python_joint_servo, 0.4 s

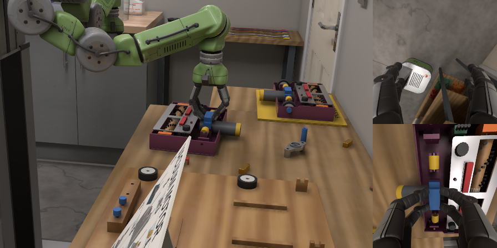R joints -23 1 43 63 132 135 -22, 498 -5 65, 2 5 -100, -100 7 -1, 16, tips 19 -16 146, 18 15 146, -18 15 146, -18 -17 146. L joints 88 -37 74 72 126 140 -119, 90 529 85, 0 0 -100, 92 39 0, 126, tips 18 74 147, 18 -74 147, -18 -74 147, -18 74 147. Torso joints 732. Base. Camera 557 -1329 524, -9 93 -35, 99 11 4
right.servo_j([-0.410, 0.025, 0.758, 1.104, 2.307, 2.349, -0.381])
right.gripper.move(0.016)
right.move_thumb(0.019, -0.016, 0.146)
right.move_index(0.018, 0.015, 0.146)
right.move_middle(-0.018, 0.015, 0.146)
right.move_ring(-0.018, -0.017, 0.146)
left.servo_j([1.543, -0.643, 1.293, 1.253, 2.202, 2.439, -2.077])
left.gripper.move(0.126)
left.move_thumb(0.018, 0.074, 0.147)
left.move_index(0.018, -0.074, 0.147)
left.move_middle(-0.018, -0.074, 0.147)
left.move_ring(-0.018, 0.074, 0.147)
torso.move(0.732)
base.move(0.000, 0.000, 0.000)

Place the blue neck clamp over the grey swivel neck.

right.servo_j([-0.437, 0.043, 0.748, 1.077, 2.267, 2.345, -0.364])
right.gripper.move(0.001)
right.move_thumb(0.019, 0.005, 0.136)
right.move_index(0.018, -0.014, 0.130)
right.move_middle(-0.018, -0.013, 0.131)
right.move_ring(-0.018, 0.012, 0.130)
left.servo_j([1.543, -0.641, 1.291, 1.251, 2.203, 2.439, -2.077])
